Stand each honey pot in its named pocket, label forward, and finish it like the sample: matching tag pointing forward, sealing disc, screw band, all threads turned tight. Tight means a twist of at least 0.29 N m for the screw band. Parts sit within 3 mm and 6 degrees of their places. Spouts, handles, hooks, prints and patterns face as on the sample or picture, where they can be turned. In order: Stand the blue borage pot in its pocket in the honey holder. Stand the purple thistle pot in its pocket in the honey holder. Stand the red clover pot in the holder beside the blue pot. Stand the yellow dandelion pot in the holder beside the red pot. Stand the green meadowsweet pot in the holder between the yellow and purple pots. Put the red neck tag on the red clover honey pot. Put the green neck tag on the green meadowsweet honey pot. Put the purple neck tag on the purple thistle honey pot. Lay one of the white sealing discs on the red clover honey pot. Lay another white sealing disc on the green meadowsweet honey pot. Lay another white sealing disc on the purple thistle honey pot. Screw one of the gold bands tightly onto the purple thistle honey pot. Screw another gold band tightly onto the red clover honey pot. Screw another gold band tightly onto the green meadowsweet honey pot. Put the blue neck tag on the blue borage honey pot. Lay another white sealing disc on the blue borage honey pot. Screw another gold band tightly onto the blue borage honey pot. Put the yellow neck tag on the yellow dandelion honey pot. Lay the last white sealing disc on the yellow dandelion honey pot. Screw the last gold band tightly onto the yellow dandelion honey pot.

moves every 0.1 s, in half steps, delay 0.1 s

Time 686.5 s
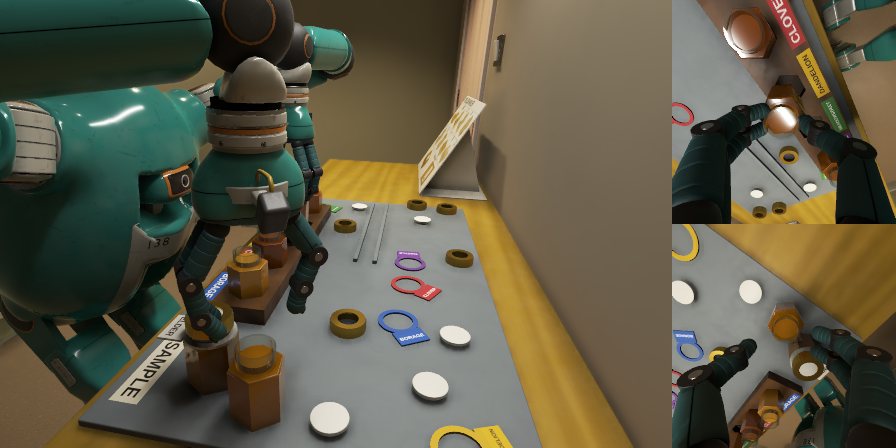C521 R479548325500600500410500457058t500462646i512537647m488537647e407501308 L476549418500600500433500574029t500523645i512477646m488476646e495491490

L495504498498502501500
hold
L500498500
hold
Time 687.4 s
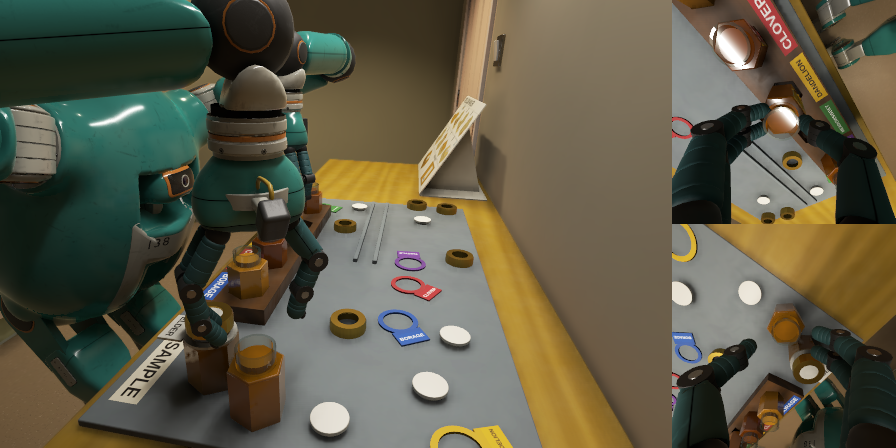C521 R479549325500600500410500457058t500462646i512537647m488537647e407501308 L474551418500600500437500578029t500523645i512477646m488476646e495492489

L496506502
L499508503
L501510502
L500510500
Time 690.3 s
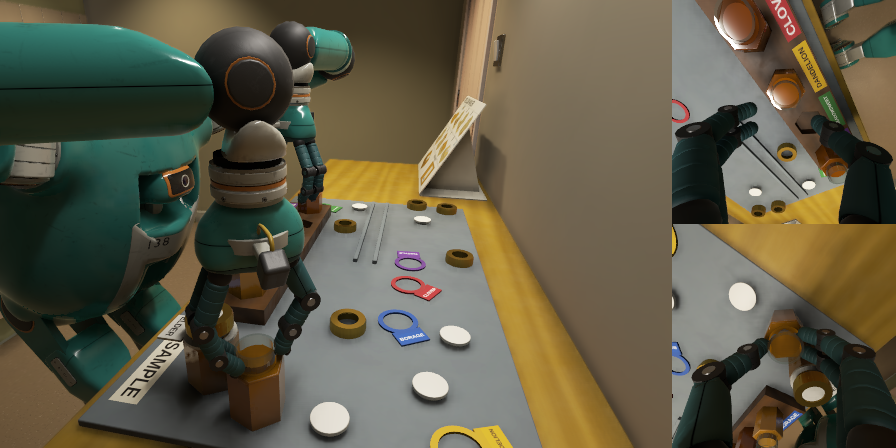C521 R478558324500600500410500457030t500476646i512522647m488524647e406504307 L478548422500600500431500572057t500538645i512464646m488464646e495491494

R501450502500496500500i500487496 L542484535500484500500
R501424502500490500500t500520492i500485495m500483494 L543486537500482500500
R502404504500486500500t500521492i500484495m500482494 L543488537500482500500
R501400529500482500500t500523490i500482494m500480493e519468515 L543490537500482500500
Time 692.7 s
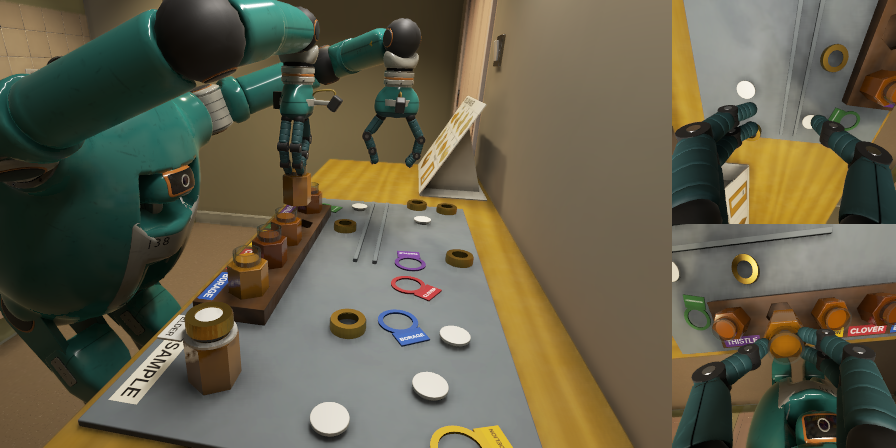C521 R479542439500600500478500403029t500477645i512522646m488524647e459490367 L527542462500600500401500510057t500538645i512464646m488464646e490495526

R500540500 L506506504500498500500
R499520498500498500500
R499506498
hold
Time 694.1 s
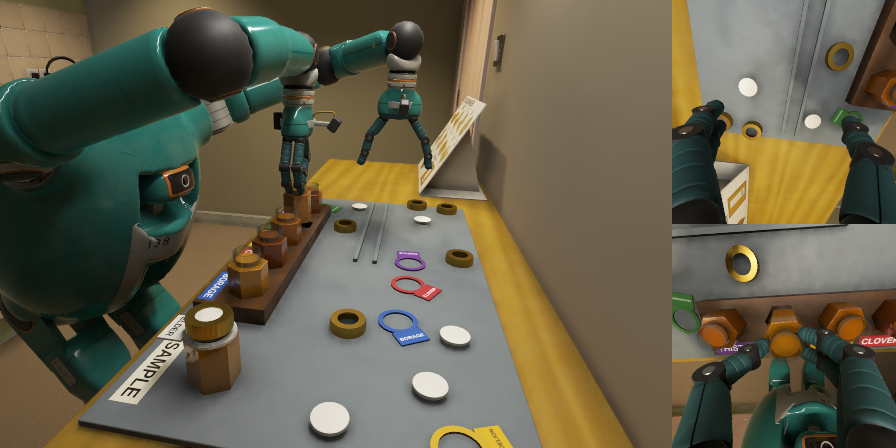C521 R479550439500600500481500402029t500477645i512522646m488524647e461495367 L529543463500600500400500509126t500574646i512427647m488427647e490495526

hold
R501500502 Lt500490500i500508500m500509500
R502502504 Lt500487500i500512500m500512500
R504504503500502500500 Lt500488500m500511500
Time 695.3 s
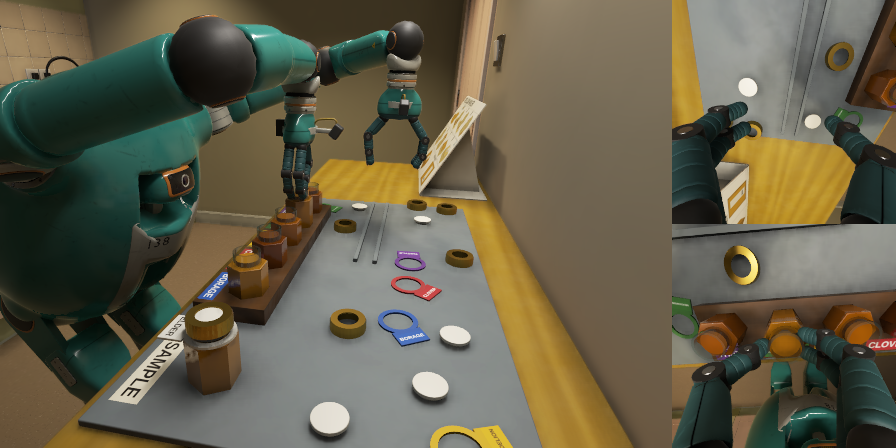C521 R480553440500600500479500402029t500477645i512522646m488524647e462497368 L529543463500600500400500509078t500552645i512456646m488458644e490495526

R500508500 Lt500491494i500507490m500503493
R500508500 Lt500491491i500503493m500502496
R500510500 Lt500490488i500501498
R500508500 Lt500490493m500501499
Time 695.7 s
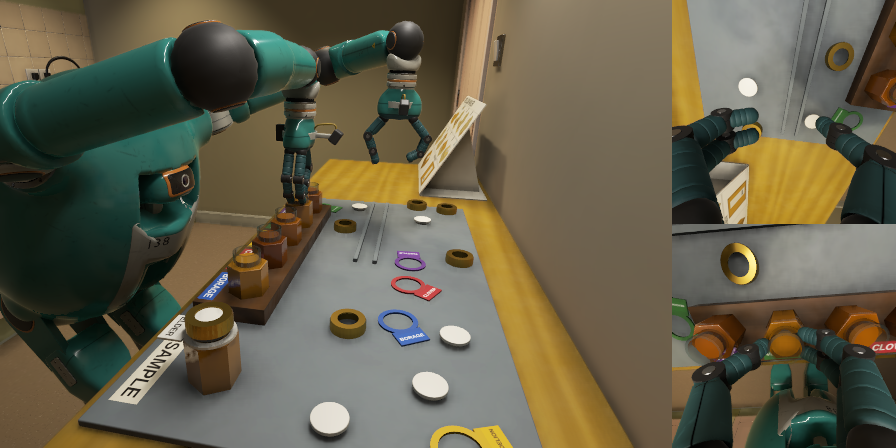C521 R480555440500600500479500402029t500477645i512522646m488524647e462498368 L529543463500600500400500509056t500541641i512468632m488467632e490495526

Lt500492500i500505498m500505498
Lt500502501i500501500m500500499
Lt500500496m500500499
Lt500498497i500503499m500503499
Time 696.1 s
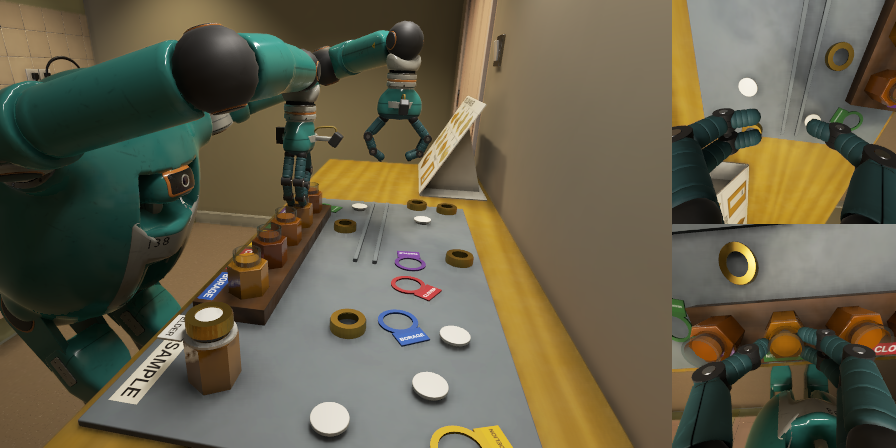C521 R480556440500600500479500402029t500477645i512522646m488524647e462498368 L529543463500600500400500509044t500532635i512471630m488471630e490495526

Rt500512496i500490497m500489497 L501504488t500499495i500499500m500499500
Rt500501500i500499500m500499500 L502512468t500500498m500499501
Rt500499500i500501500m500501500 L503522443
Rt500498500i500503500m500503500 L505532420499500498500
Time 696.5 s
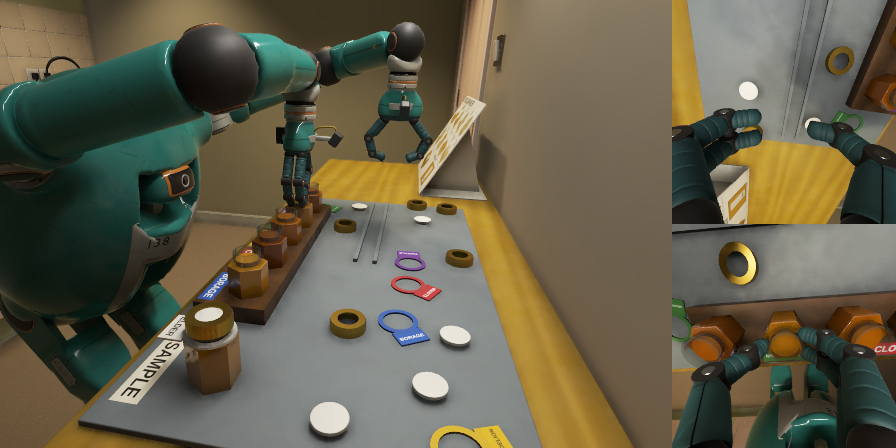C521 R480556440500600500479500402030t500476646i512522647m488525647e462498368 L529544460500600500400500509044t500532630i512471630m488470630e491496523

R500498500t500497500i500504500m500504500 L506540399e525506419
Rt500492500i500509500m500508500 L507546387e524510404
R499486498500504500500t500489500i500511500m500509500 L507550387
R501468497500510500500t500492500i500508500m500506500 L506558395
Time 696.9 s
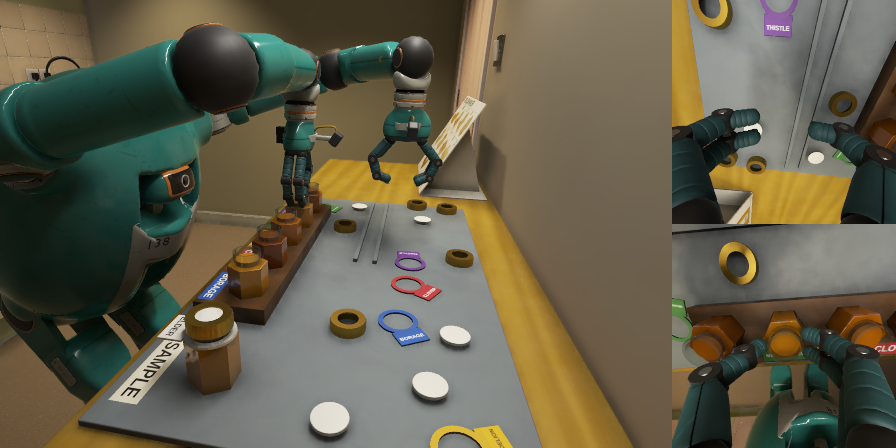C521 R480556440500600500479500402039t500472646i512527647m488529647e462498368 L530552440500600500400500509046t500532630i512470630m488469631e496498506

R501456484499530498500 L504556409501500497500
R500452464499564498500 L504554427
R499458447500586500500 L503546452
R500470440500592500500e468462449 L501538475
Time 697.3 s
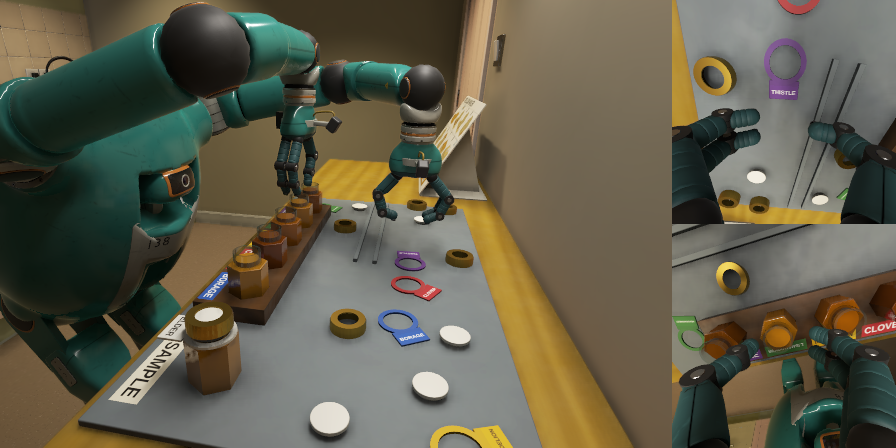C521 R480548436501600500455500411053t500464646i512534647m488535647e460493365 L531564420501600501400501509046t500532630i512470630m488469631e499505487

R500478440500594500500 L500526491
R500484442500594500500 L499512498
R500488442498594501500 L500502500
R500490442498594501500
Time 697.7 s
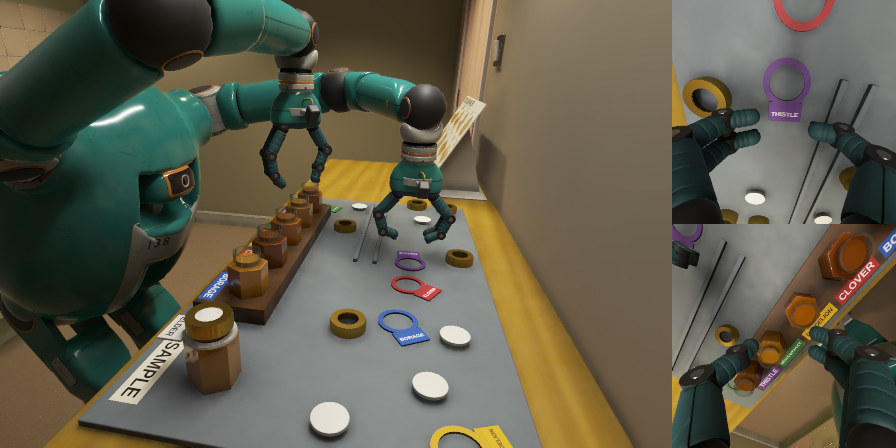C521 R480542423501600500408501460053t500464646i512535647m488535647e453486354 L531570416501600501400501509046t500532630i512470630m488469631e499508484

R500490442500594500500
R500492442500594500500
R501494439500594500500e462480463
R501496439498594501500e460480464
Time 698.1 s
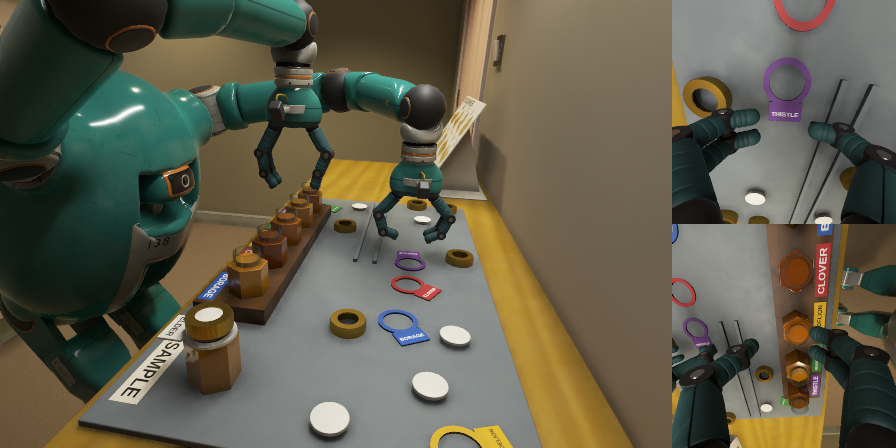C521 R480540410501600501404500529053t500464646i512535647m488535647e446483344 L531570416501600500400501509046t500532630i512470630m488469631e499508484

R501498437498592501500e462486463
R501502435500588500500e462492463
R501508444500574500500
R500512460500554500500
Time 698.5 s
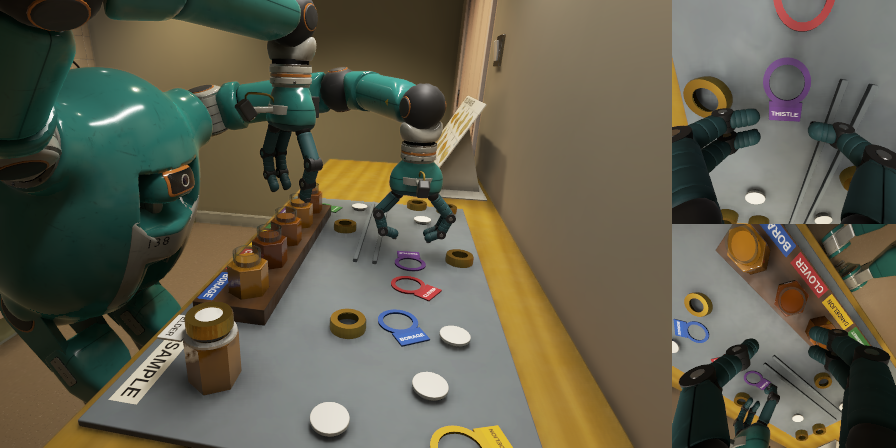C521 R480540397500600501444500583053t500464646i512535647m488535647e437479336 L531570416501600500400501509046t500532630i512470630m488469631e499508484

R500510478498534501500
R500506491
hold
hold
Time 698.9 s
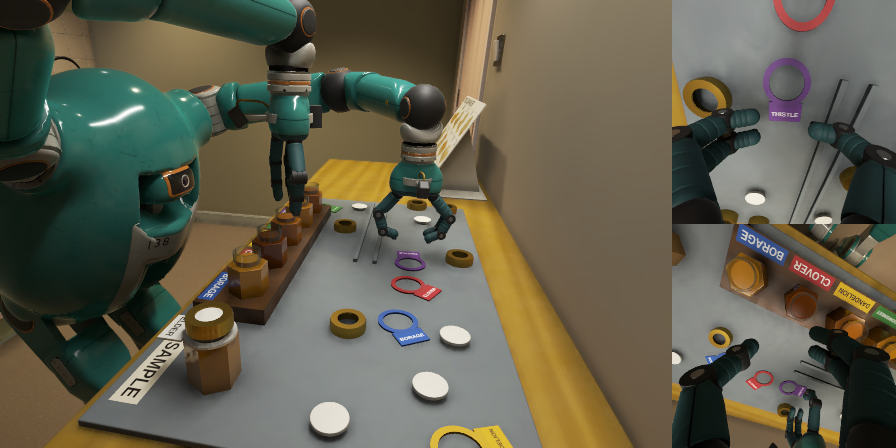C521 R480542391500600500469500595053t500464646i512535647m488535647e434480333 L531570416501600500400501509046t500532630i512470630m488469631e499508484

Ri500501500m500501500
Rt500494501i500506501m500506501
Rt500481503i500519503m500519503
Rt500470502i500529502m500531502
Rt500468499i500529500m500531499
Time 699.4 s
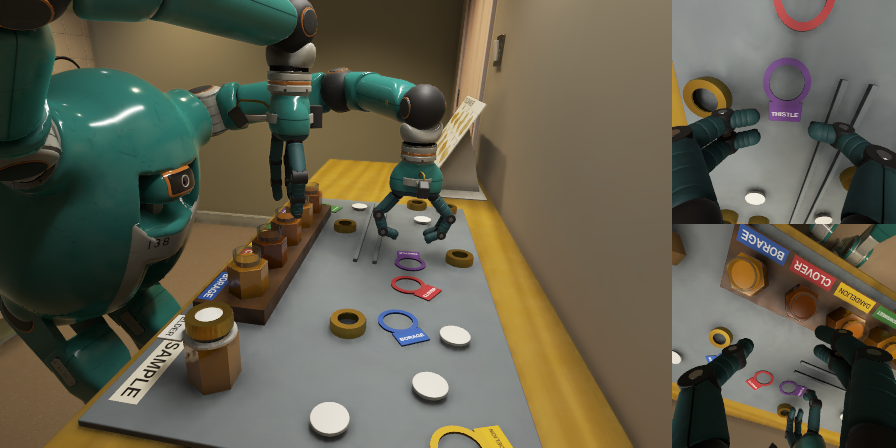C521 R480542391500600500469500595075t500453648i512546649m488546649e434480333 L531570416501600500400501509046t500532630i512470630m488469631e499508484

Rt500477497i500523497m500523497
Rt500488497
Rm500505498
hold
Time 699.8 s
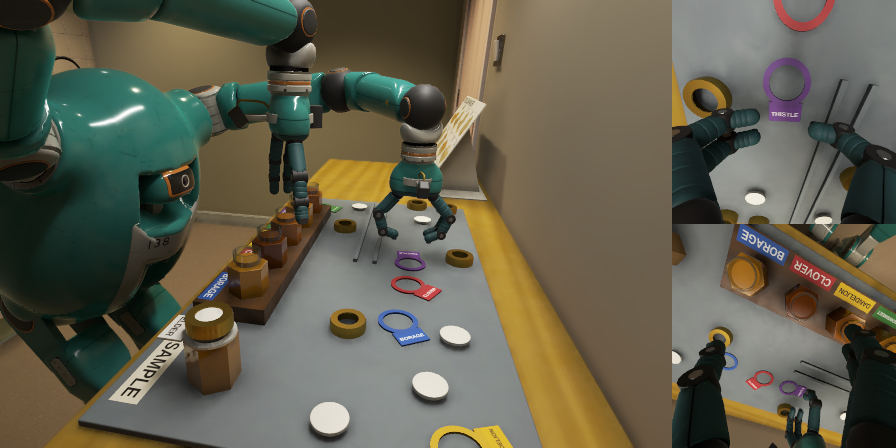C521 R480542391500600500469500595126t500425646i512572647m488573647e434480333 L531570416501600500400501509046t500532630i512470630m488469631e499508484

L502500499500494500500
L512502497499472498500
L519506493499446498500
L523508493501430497500
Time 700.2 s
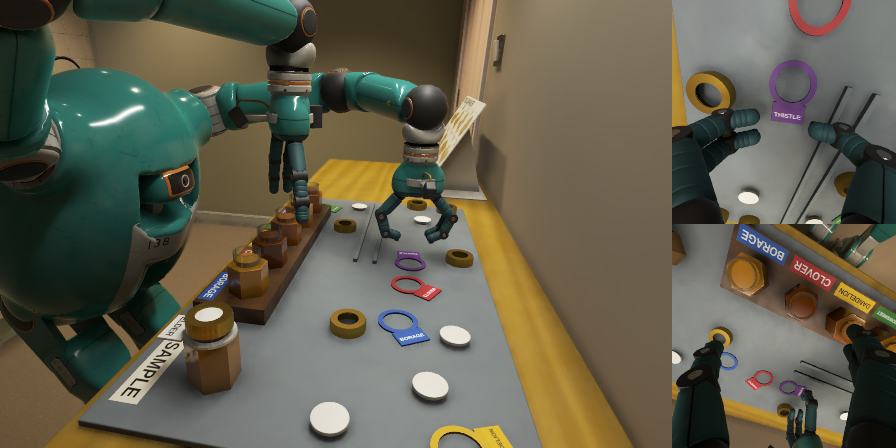C521 R480542391500600500469500595126t500424646i512574647m488574646e434480333 L533570416502600500400502495046t500532630i512470630m488469631e499508483

L523512493502426495500
L519516493502430495500
L515522495501436497500
L508526498501460497500
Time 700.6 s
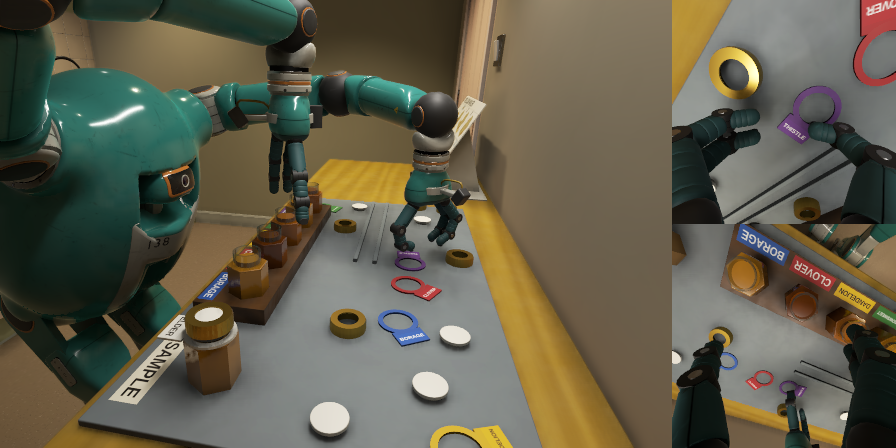C521 R480542391500600500469500595126t500424646i512574647m488574646e434480333 L537573414504600502416504445046t500532630i512470630m488469631e498510478

L502522499
L500514500
hold
hold
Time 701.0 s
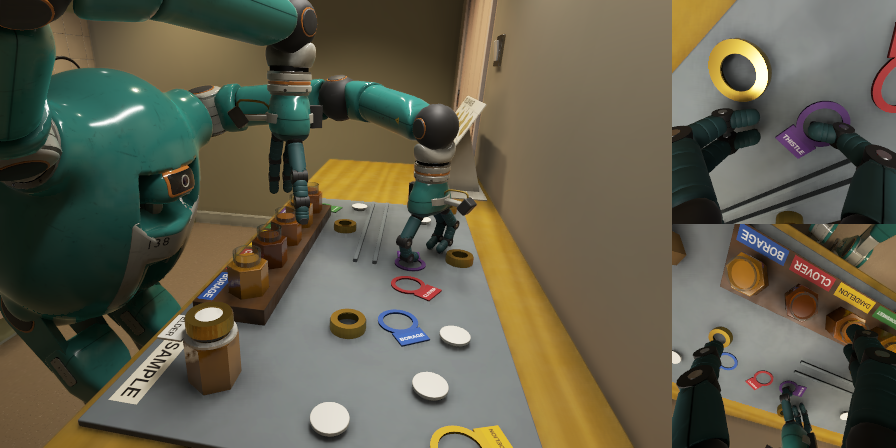C521 R480542391500600500469500595126t500424646i512574647m488574646e434480333 L538577414504600503424505436046t500532630i512470630m488469631e498512477

hold
L500500500
L499502498
L499506498
L500508500
L500508500
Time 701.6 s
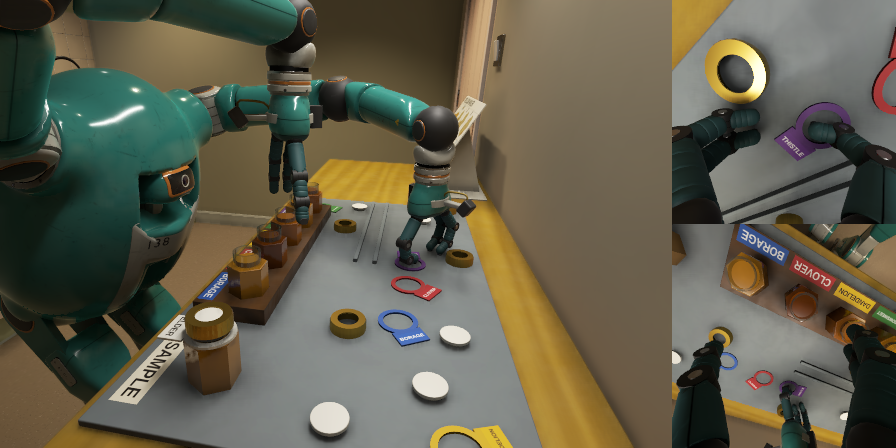C521 R480542391500600500469500595126t500424646i512574647m488574646e434480333 L538578414504600503423505436046t500532630i512470630m488469631e498512477

L500500500
hold
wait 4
L508500507501500502500
L517500512
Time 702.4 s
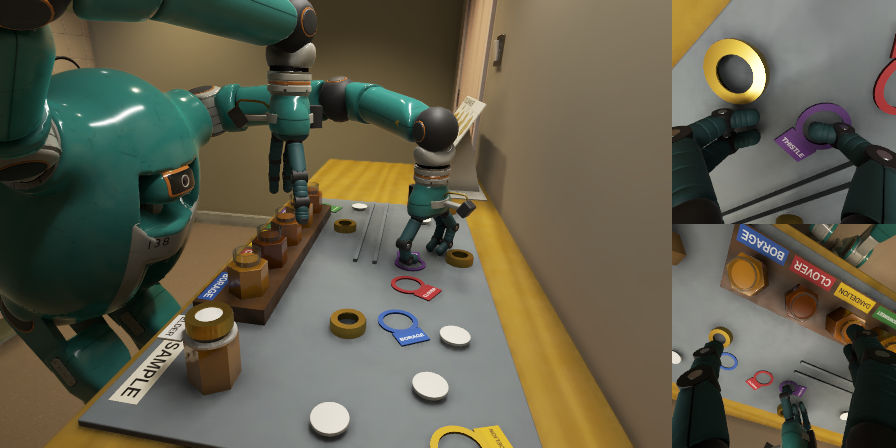C521 R480542391500600500469500595126t500424646i512574647m488574646e434480333 L538578414504600503423505436046t500532629i512470630m488469631e498513477

L520500514
L520500514
L520500514498500501500
L518498514498502501500
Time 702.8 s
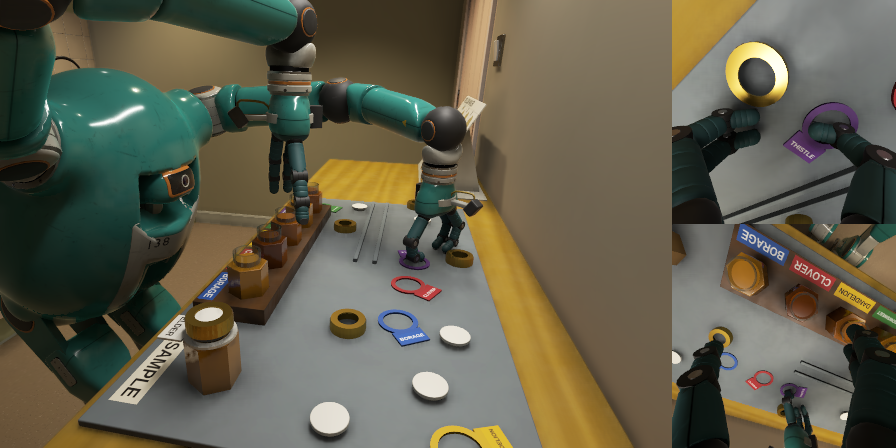C521 R480542391500600500469500595126t500424646i512574647m488574646e434480333 L542578417503600503423505436046t500532630i512470630m488469631e498513477

L506484508500508500500
L492472502500520500500
L469466500499544503500
L453468503498562505500
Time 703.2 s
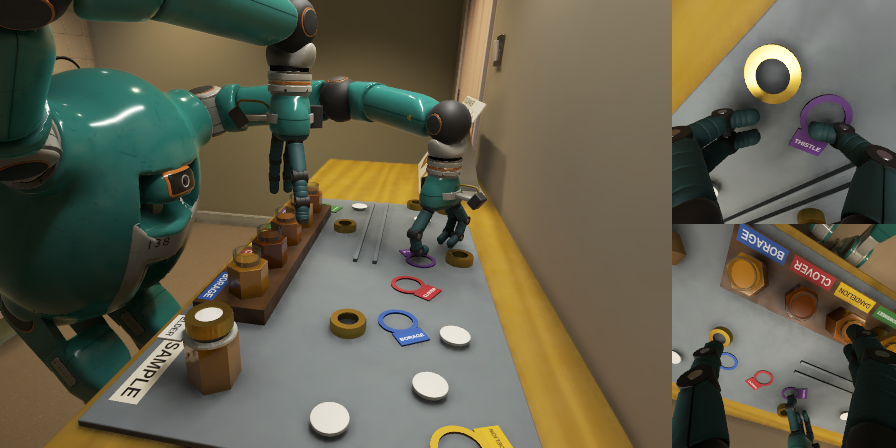C521 R480542391500600500469500595126t500424646i512574647m488574646e434480333 L543575418503600502419504442046t500532630i512470630m488469631e499512478

L455476504497556504500
L466488503497540504500
L481496503499520503500
hold
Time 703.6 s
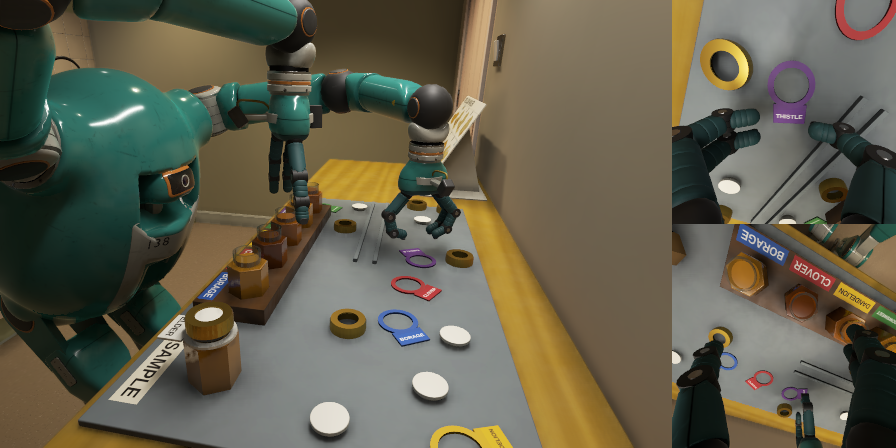C521 R480542391500600500469500595126t500424646i512574647m488574646e434480333 L534570419501600500403501477046t500532630i512470630m488469631e499509485

hold
hold
R511504499500504500500t500509500i500492500m500491500 L497480504500480500500
R523508498500510500500t500513500i500488500m500488500 L492460511502456499500
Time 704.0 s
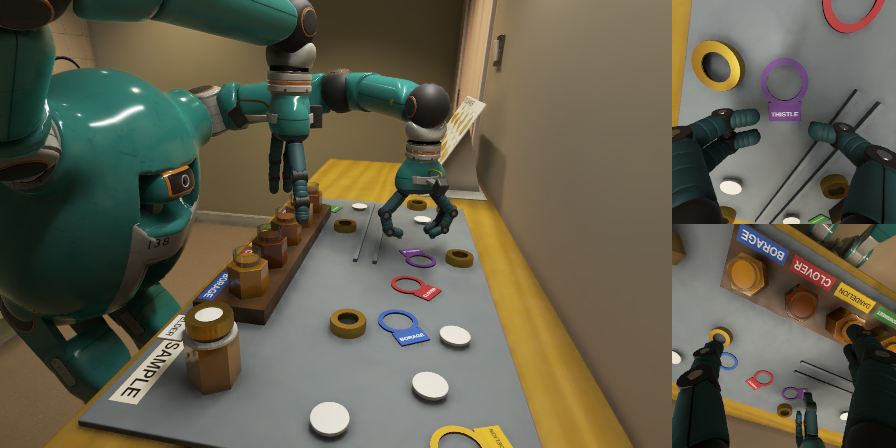C521 R480542391500600500469500595126t500425646i512573647m488574646e434480333 L533569419501600500403501478046t500532630i512470630m488469631e499509486

R536512496500516500500m500488500 L483454528502432499500
R544514494500520500500t500509499i500490499m500489499 L474458542500416500500
R556518492500526500500t500507500i500490500m500489500 L472466552500408500500e491462560
R565522492500534500500t500506500i500489500m500488500 L468474553502406499500
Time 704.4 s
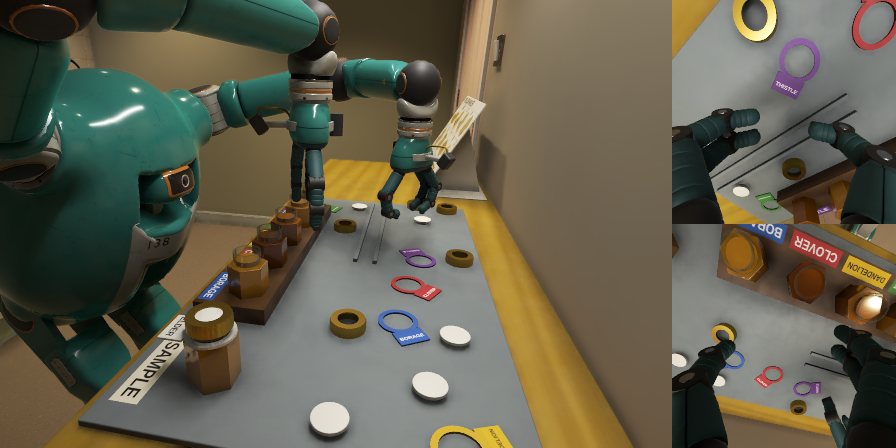C521 R489545390499600500482500598102t500439646i512559647m488558647e438481335 L529560426501600501427501431046t500532630i512470630m488469631e499503493

R572526492499538498500t500506500i500489500m500488500 L467482552502406499500
R576530492499542498500t500507500i500489499m500488496 L469488551500406500500
R578528491501544497500t500507500i500489494m500488491 L469488551500406500500
R576530492502544499500t500508500i500488489m500487485 L469492551501406502500e483478551
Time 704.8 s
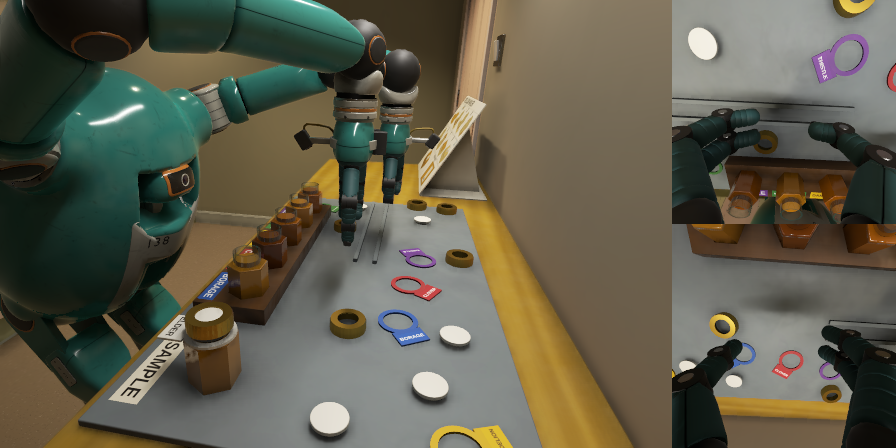C521 R505551388500600500512500599081t500447646i512546646m488543645e445485341 L522556438500600501489501401046t500532630i512470630m488469631e496497506

R575532490500544500500t500508498i500487485m500490488 L469494551503406501500e480478550
R573534491499544498500t500509494i500496493m500496493 L471496550502406499500e480484550
R567532492499540498500t500509491i500497494m500498497 L470498548500406500500e478486551
R561534492499534498500t500510488i500499497 L470500548500406500500e475486550
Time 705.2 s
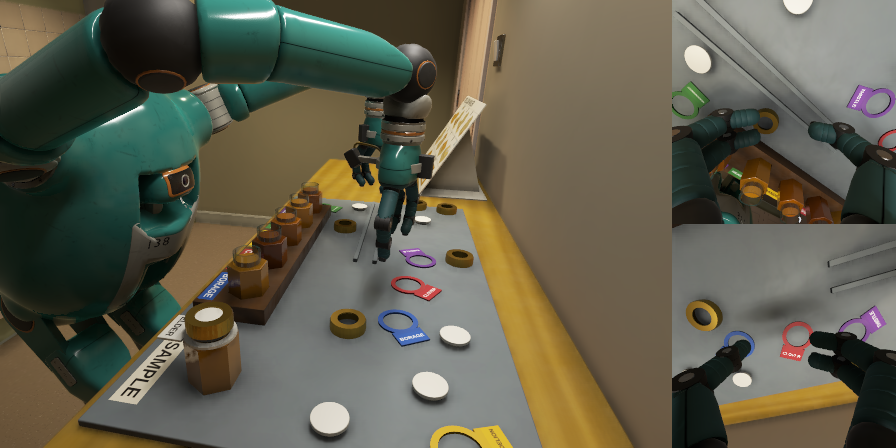C521 R521557385500600501543499590058t500457642i512533633m488532632e454492350 L516555449499600501555501417046t500532630i512470630m488469631e492492517

R553532494499528498500t500510492i500499499 L471502550502406499500
R544530494501524497500t500509499i500495498m500495498 L471502550502406499500
R531528496501520497500t500499500i500499499m500501500 L469504551500406500500
R521528498499514498500t500500496m500501500 L469508551500406500500
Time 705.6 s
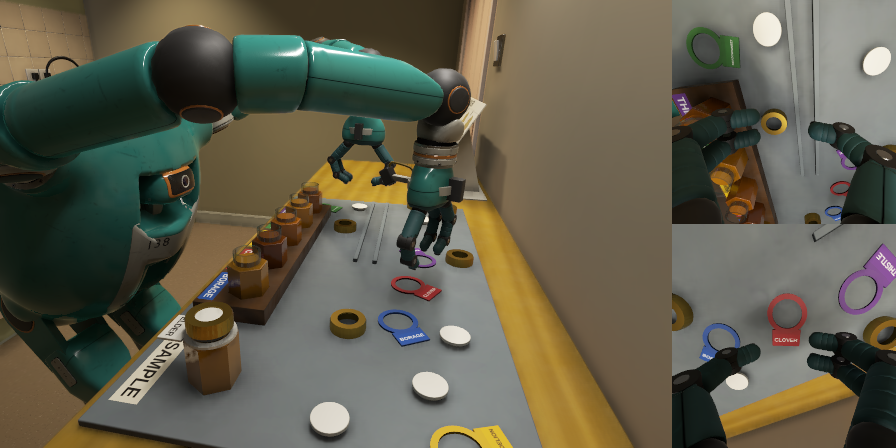C521 R531564384500600501561499579044t500469634i512530631m488529630e460500359 L509556459499600500596501472046t500532630i512470630m488469631e487490528

R513524498500508500500t500501497i500498499m500499500 L467512552500406500500e466496550
R506518499500504500500t500507496i500494498m500494498 L467514552500408500500
R500510500t500499499i500501500m500500501 L468518553501406502500
Rt500498499i500503501m500502501 L468526553501406502500
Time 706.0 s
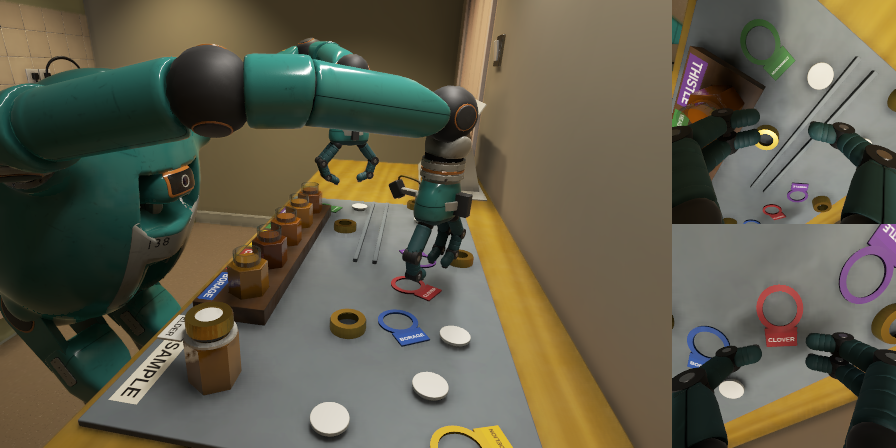C521 R534569384500600501565499576039t500471630i512527629m488527629e462504362 L502558471499600499592501540046t500532630i512470630m488469631e479490540

R500500500 L472534547502412499500
L476542541502420499500
Rm500501500 L485540525500442500500
Rm500501500 L495532512500464500500e495502507
